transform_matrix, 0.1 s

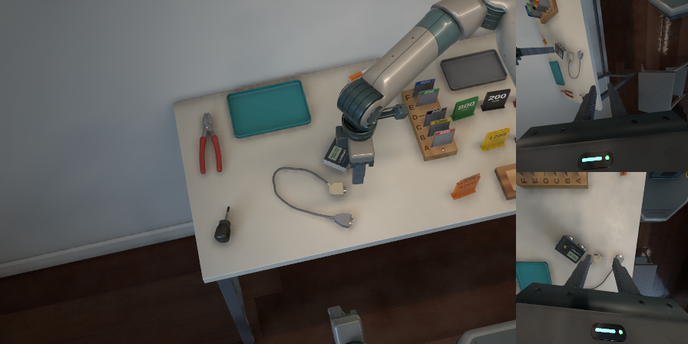R 419 -525 136, -1 0 -100, 14 99 0, 52. L 552 -185 193, 1 -61 -79, 0 79 -61, 27. Camera 665 144 1473, -2 -47 -88, -98 20 -8
right matrix: -0.989 0.145 -0.010 0.419 0.145 0.989 0.002 -0.525 0.011 0.001 -1.000 0.136; gripper: 0.052
left matrix: -1.000 -0.001 0.007 0.552 -0.005 0.792 -0.611 -0.185 -0.005 -0.611 -0.792 0.193; gripper: 0.027

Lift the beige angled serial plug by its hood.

right matrix: -0.982 0.187 -0.002 0.447 0.187 0.982 -0.004 -0.538 0.001 -0.004 -1.000 0.088
left matrix: -1.000 0.002 -0.002 0.520 0.002 0.577 -0.817 -0.236 -0.001 -0.817 -0.577 0.172
